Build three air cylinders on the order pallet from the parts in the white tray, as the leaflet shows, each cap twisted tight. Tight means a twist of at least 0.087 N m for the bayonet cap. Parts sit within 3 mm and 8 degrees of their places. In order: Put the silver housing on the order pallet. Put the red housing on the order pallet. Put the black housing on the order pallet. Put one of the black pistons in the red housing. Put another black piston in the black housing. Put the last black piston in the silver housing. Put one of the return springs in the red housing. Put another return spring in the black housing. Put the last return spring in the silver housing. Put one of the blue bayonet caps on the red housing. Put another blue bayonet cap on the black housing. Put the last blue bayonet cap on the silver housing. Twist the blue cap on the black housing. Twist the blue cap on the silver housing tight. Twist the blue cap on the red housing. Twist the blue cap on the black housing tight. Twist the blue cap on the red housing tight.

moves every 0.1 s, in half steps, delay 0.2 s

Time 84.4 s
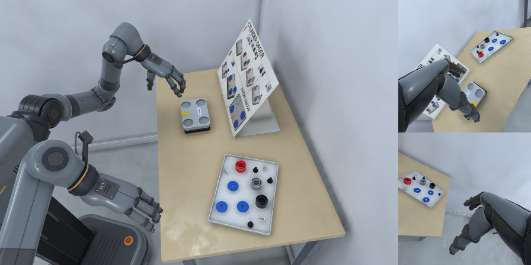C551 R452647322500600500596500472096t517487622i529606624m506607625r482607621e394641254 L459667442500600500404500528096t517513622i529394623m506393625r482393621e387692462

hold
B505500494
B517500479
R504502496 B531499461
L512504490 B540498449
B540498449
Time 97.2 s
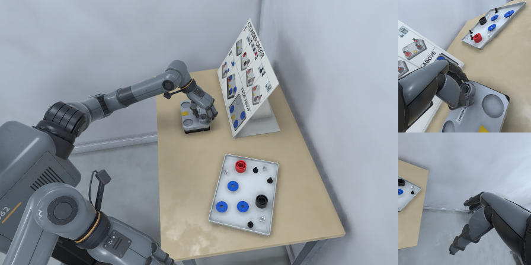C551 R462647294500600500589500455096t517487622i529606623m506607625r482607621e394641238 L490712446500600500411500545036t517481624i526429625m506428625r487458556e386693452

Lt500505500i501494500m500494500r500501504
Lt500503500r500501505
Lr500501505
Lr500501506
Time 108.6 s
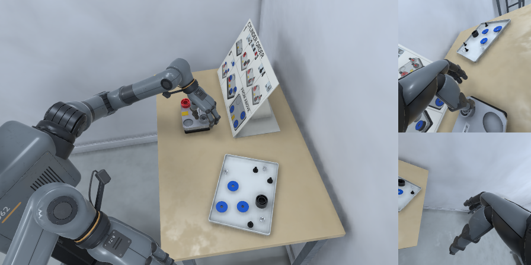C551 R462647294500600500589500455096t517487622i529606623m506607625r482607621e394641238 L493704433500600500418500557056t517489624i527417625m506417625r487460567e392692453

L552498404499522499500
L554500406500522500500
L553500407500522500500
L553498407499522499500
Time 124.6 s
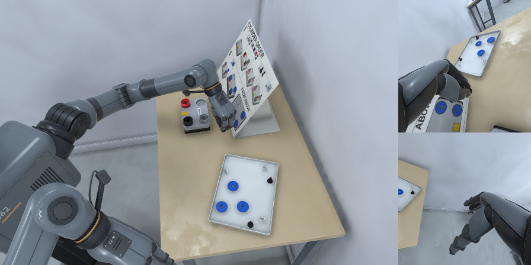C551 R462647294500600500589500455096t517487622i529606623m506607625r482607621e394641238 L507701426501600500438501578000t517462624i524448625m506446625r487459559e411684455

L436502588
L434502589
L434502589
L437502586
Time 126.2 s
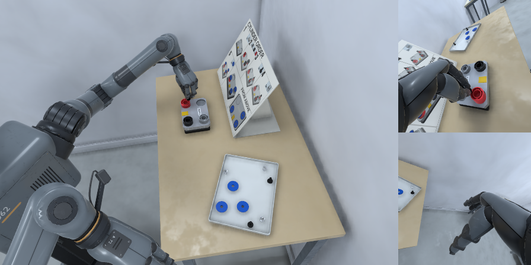C551 R462647294500600500589500455096t517487622i529606623m506607625r482607621e394641238 L474701470499600499436500576000t517462624i524448625m506446625r487459559e387686457

L496500516493464505500
L496502516493464505500
L496502516492464503500
L496500516492464503500
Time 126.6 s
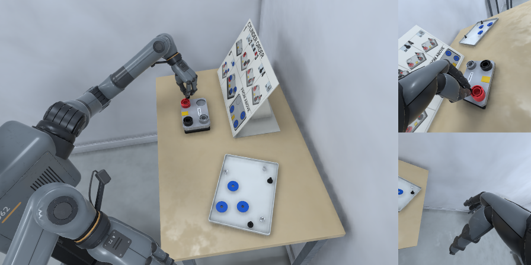C551 R462647294500600500589500455096t517487622i529606623m506607625r482607621e394641238 L473701473497600493419501558000t517462624i524448625m506446625r487459559e384687456

L496500516493464505500
L496500516493466505500
L496502516493466505500
L498506514493468505500
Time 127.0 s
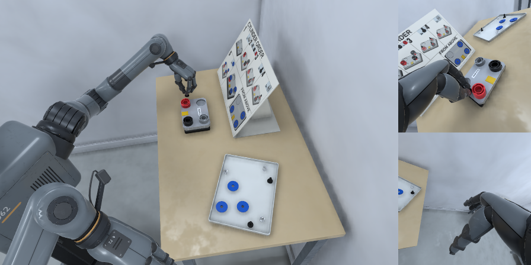C551 R462647294500600500589500455096t517487622i529606623m506607625r482607621e394641238 L472702476497599486406501533000t517462624i524448625m506446625r487459559e381689454

L496516513494472503500
L496524510494476503500
L499528507497486503500
L499528501
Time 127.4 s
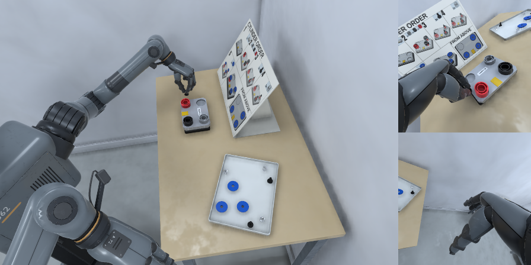C551 R462647294500600500589500455096t517487622i529606623m506607625r482607621e394641238 L472703479498598481400499510000t517462624i524448625m506446625r487459559e378691453

L500520497
L500510494501500499500
L500504494i500502500m500504498
L500502494
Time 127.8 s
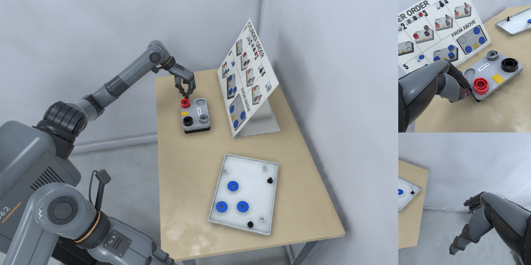C551 R462647295500600500589500455096t517487622i529606623m506607625r482607621e394641238 L471709480497598479400498504000t517462624i524448625m506446625r487459559e377693451

L500500494
L500500494
L498500496
hold
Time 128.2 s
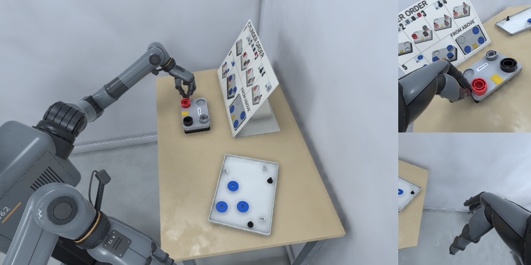C551 R462647294500600500589500455096t517487622i529606623m506607625r482607621e394641238 L471710479498598480400499503000t517462624i524447625m506446625r487459559e376694450

hold
hold
L502498507
L502496513
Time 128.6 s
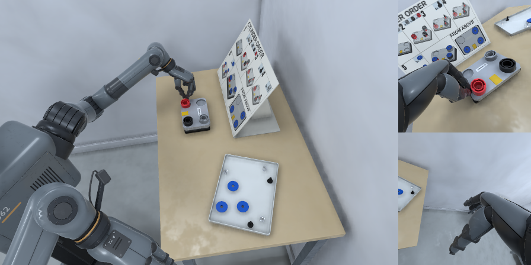C551 R462647294500600500589500455096t517487622i529606623m506607625r482607621e394641238 L471710478498598480400499503000t517462624i524447625m506446625r487459559e376694450

L500498508
hold
hold
hold
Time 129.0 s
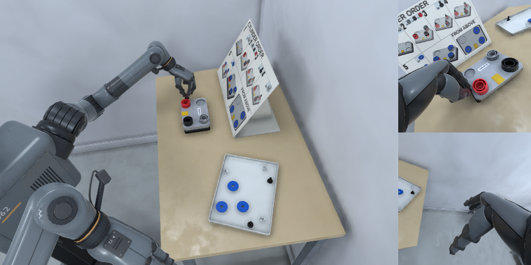C551 R462647294500600500589500455096t517487622i529606623m506607625r482607621e394641238 L471709480498598480400499504000t517462624i524447625m506446625r487459559e377694451

L499480501
L500464500
L502462489508500500500
L503470476515500498500
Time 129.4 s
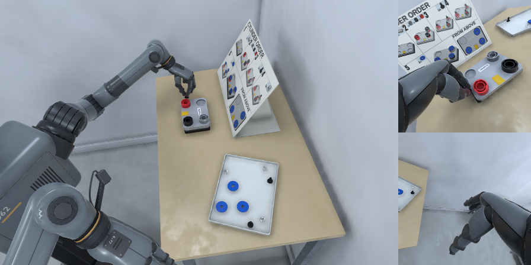C551 R462647294500600500589500455096t517487622i529606623m506607625r482607621e394641238 L471706480498598480400499503000t517462624i524447625m506446625r487459559e377693451

L504484469521500498500
L506494467521500498500
L506498473518500498500
L505500483513500498500
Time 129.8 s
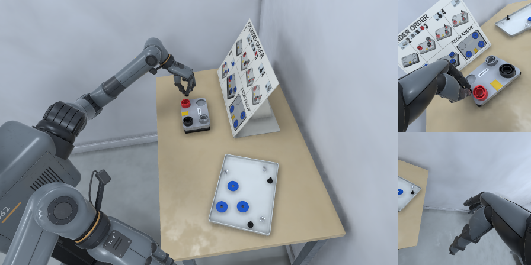C551 R462647294500600500589500455096t517487622i529606623m506607625r482607621e394641238 L472701475499600492400500503000t517462624i524447625m506446625r487459559e375692451

L502500491
hold
hold
L493508490501500517500
